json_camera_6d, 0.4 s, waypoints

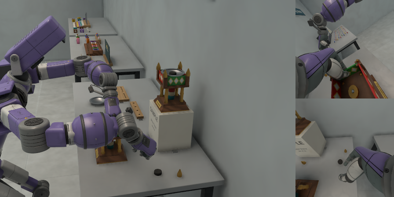R -26 208 1224, -28 51 81, 94 30 14, 19, tips 15 24 125, 15 72 125, 6 43 74, -10 40 66. L -161 135 1363, 0 95 32, -29 -31 90, 0, tips 15 -38 125, 17 -53 126, 6 -45 63, -10 -43 55. Base. Camera 833, 2 -92 -40
{"right": {"position": [-0.026, 0.208, 1.224], "rotation": [0.169, -0.809, 0.562, 0.944, 0.297, 0.143], "gripper": 0.019, "thumb": [0.015, 0.024, 0.125], "index": [0.015, 0.072, 0.125], "middle": [0.006, 0.043, 0.074], "ring": [-0.010, 0.040, 0.066]}, "left": {"position": [-0.161, 0.135, 1.363], "rotation": [-0.957, 0.096, -0.275, -0.292, -0.310, 0.905], "gripper": 0.000, "thumb": [0.015, -0.038, 0.125], "index": [0.017, -0.053, 0.126], "middle": [0.006, -0.045, 0.063], "ring": [-0.010, -0.043, 0.055]}, "base": [0.000, 0.000, 0.000]}

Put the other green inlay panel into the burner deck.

{"right": {"position": [-0.036, 0.144, 1.279], "rotation": [0.182, -0.806, 0.563, 0.943, 0.306, 0.134], "gripper": 0.011, "thumb": [0.015, 0.030, 0.124], "index": [0.016, 0.066, 0.125], "middle": [0.006, 0.043, 0.073], "ring": [-0.010, 0.040, 0.065]}, "left": {"position": [-0.161, 0.129, 1.361], "rotation": [-0.956, 0.096, -0.276, -0.292, -0.310, 0.905], "gripper": 0.002, "thumb": [0.016, -0.033, 0.124], "index": [0.016, -0.059, 0.125], "middle": [0.006, -0.045, 0.064], "ring": [-0.010, -0.043, 0.056]}, "base": [0.000, 0.000, 0.000]}
